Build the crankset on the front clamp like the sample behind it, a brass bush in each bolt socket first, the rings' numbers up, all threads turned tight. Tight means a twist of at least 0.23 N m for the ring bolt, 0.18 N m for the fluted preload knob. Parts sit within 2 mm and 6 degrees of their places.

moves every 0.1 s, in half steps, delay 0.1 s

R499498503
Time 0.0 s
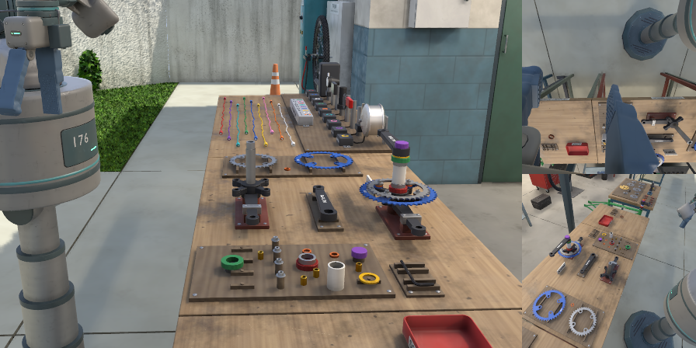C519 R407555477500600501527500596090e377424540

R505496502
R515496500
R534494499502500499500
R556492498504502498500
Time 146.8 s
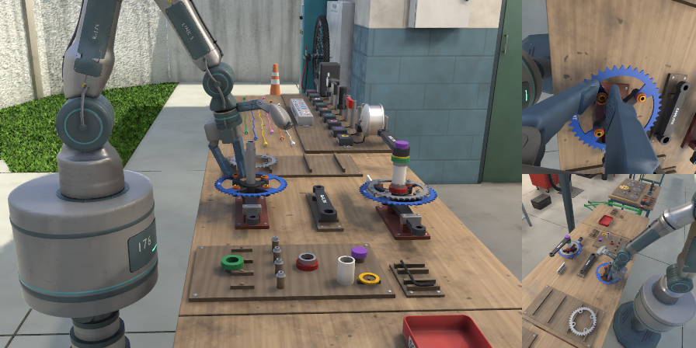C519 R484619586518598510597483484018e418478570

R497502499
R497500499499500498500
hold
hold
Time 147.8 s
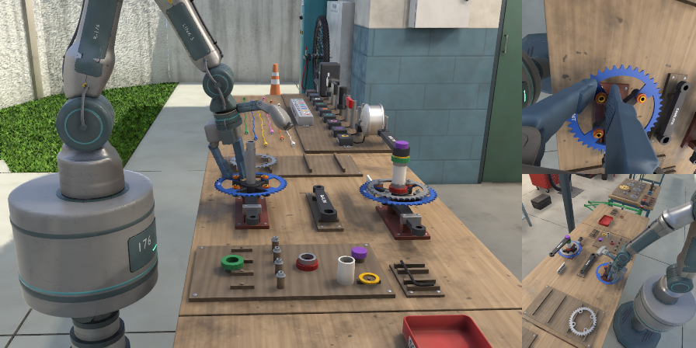C519 R484620586519598509597483484021e419478570

hold
R498500501
R498498501
R497488499
R495468498
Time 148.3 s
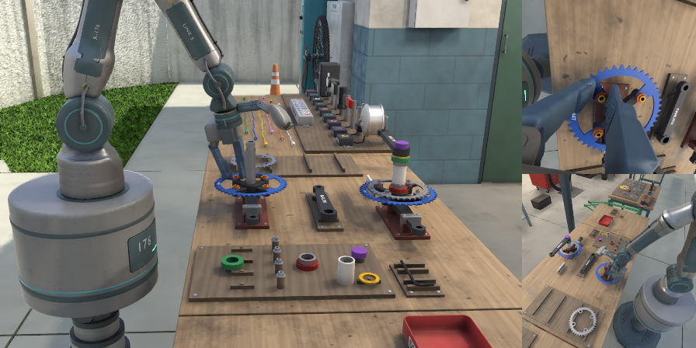C519 R484620586519598509597483484023e419478570

R494466507500492500500
R500484526499476503500
R507504553496454506506
R511514584495430509500
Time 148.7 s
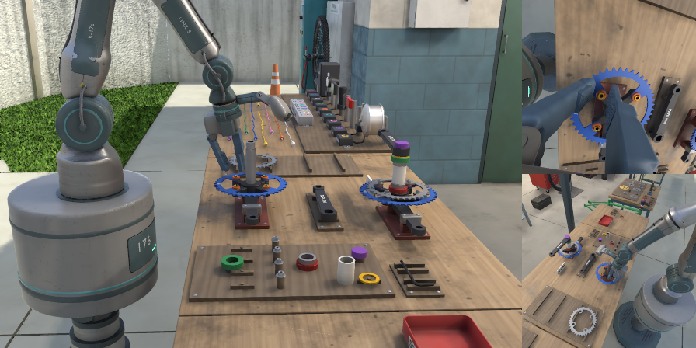C519 R484615588517598510598483492024e415477570

R510518602492414508500
R510520608492408506500
R510518608492406506500
R512518608489406505500
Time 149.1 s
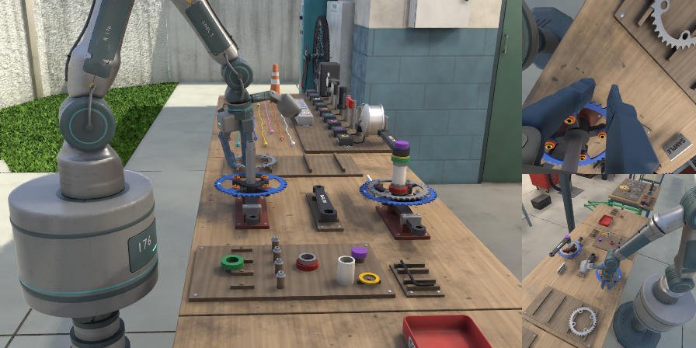C519 R486618604507599511591490540024e427481579

R514518607490408502500
R513518603491410499500
R510514591493420499500
R510512576492434497500
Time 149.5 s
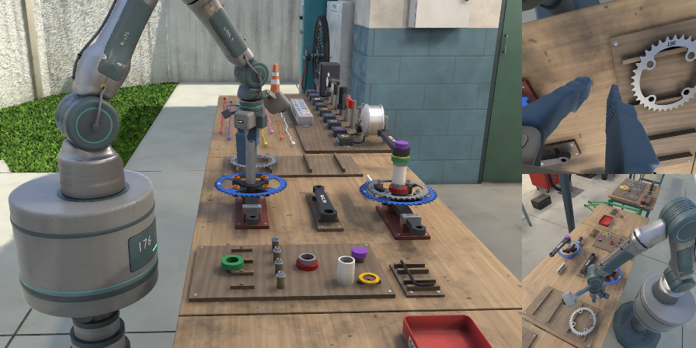C519 R490623629498600502538499593030e437488593

R509508557497450497500
R505506539499466498500
R502500521499482498500
hold
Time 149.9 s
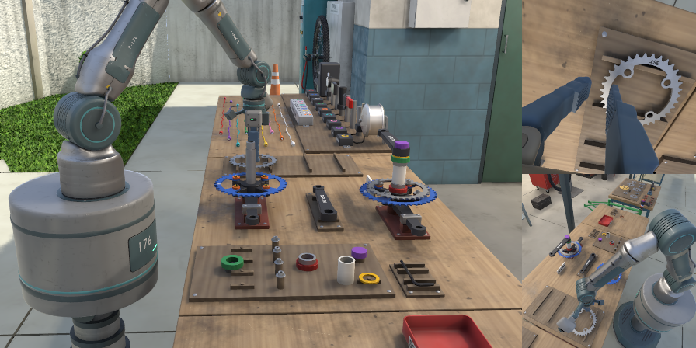C519 R493626642499600497500503600030e440493603

hold
hold
hold
hold
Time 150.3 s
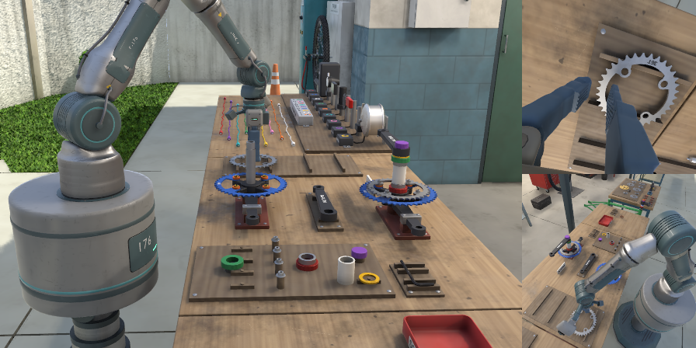C519 R493626644500600496497504600030e440494603

R497498497
hold
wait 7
R497506499500500500496
R499518498
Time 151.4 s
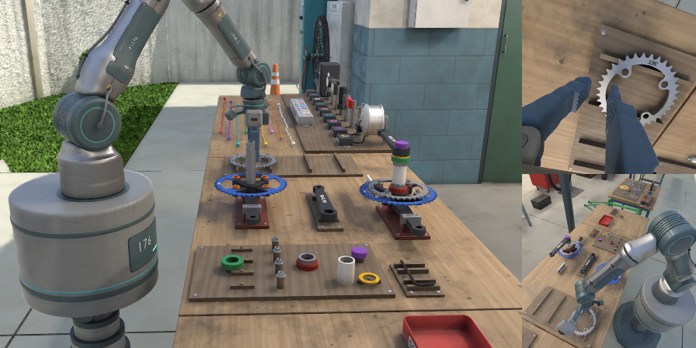C519 R493626643500600496497504600030e440494603

R499526498
R499528498
R497522499
R497514499
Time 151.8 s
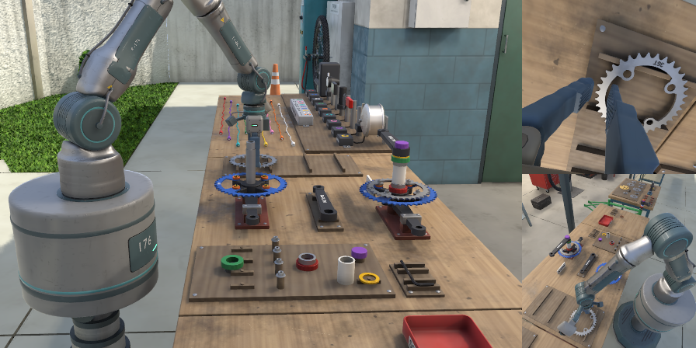C519 R493631643500600496497504600026e443496605

hold
hold
R499498498502500499482
hold
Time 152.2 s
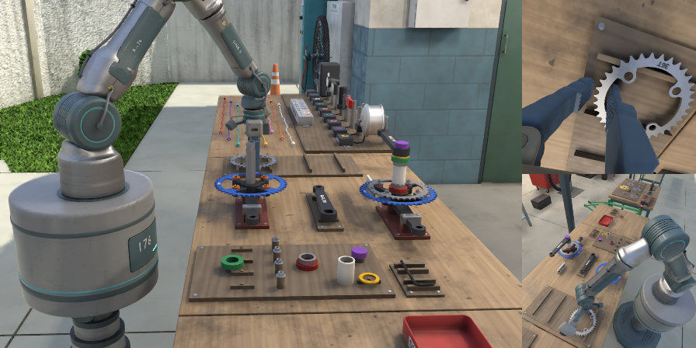C519 R493634643500600496497504600026e443497606

hold
hold
hold
hold
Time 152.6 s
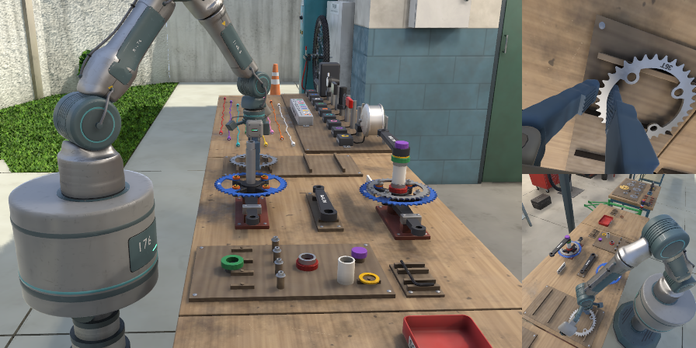C519 R493634643500600497497503600017e444497606

hold
hold
R497476499
R497456499
R497456499
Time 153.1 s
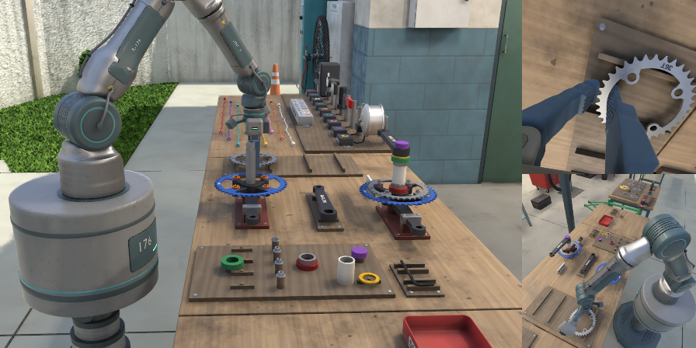C519 R493632643500600497497503600017e443496605

R496472495
R499476481
R498470458498500501500
R498454427497500499500
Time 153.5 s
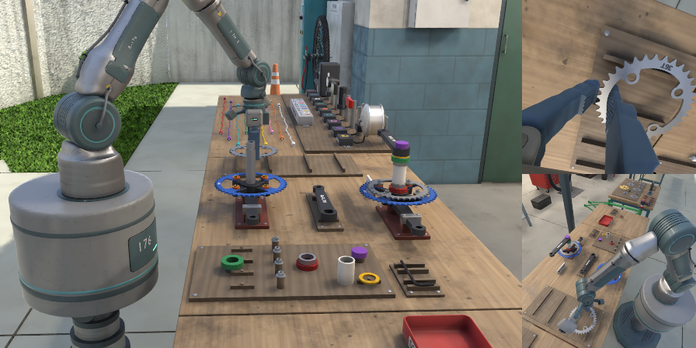C519 R493625641500600497497503600017e440493602

R497440404496500500500
R497432393496500500500
R498432390494500500500
R498432390494500500500
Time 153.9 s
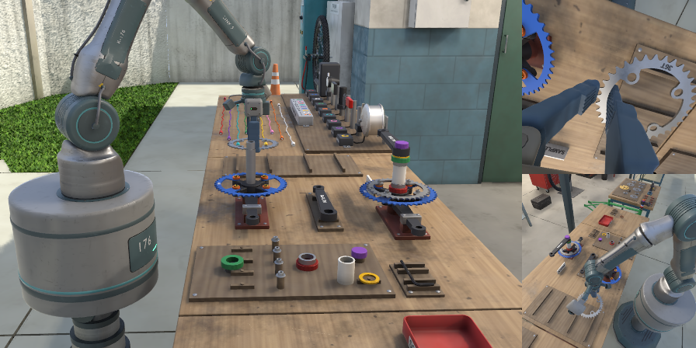C519 R492613621500600495497505600017e432485590

R497434389494500500500
R497434389494500500500
R497432389494500500500
R497432389494500500500
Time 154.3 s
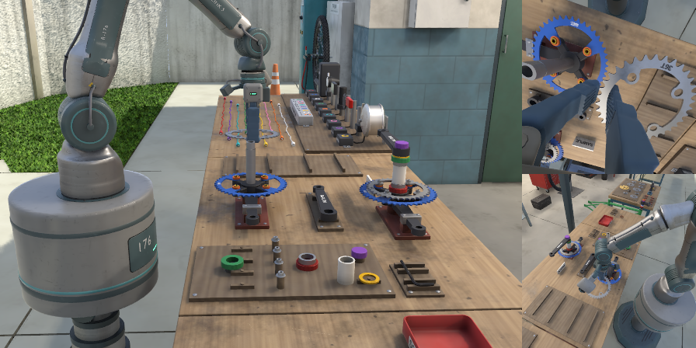C519 R492601601500600492497508600017e421479577

R497432389493500499500
R498440386493500499500
R498456386494500500500
R498504397494500500500
